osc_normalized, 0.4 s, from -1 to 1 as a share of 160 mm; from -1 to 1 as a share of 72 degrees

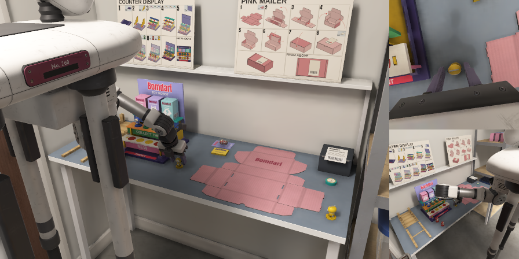R 665 -5 33, 43 1 -91, 2 -100 0, 45. Base. Camera -387 -659 737, 80 43 -41, 46 -89 -4

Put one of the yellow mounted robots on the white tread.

[0.000, 0.000, -0.005, 0.000, 0.000, 0.000, 0.45, 0.000, 0.000, 0.000]
